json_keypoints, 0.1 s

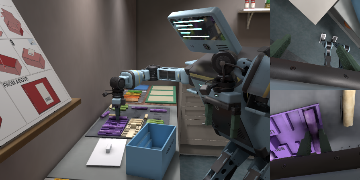R 490 -445 36, 0 0 -100, -49 -87 0, 19. L 401 358 230, 0 0 -100, 0 -100 0, 110. Base. Camera 940 996 519, -35 -91 -21, -93 36 0
{"right": {"points": [490.3, -444.3, 155.8, 499.9, -427.5, 35.8, 480.8, -461.7, 35.9]}, "left": {"points": [400.4, 358.3, 349.9, 400.9, 292.7, 230.2, 401.1, 422.7, 229.6]}, "base": [0.0, 0.0, 0.000]}

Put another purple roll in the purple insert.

{"right": {"points": [490.1, -444.2, 148.7, 499.7, -427.6, 28.6, 480.8, -461.6, 28.7]}, "left": {"points": [400.3, 358.1, 349.7, 400.7, 292.5, 230.0, 400.9, 422.5, 229.4]}}
